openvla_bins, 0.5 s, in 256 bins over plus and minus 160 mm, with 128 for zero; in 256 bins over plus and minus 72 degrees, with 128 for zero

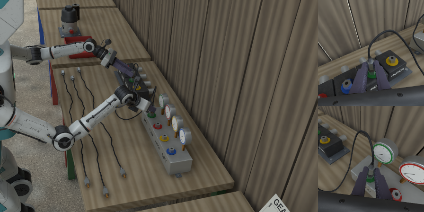R -37 11 1841, 41 23 88, 78 41 -47, 20. L -148 -176 2108, 81 53 24, -11 54 -83, 20. Base. Camera 1144, 9 -83 -55

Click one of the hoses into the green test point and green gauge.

128 129 129 128 128 128 0 128 129 129 128 128 129 2 128 128 128
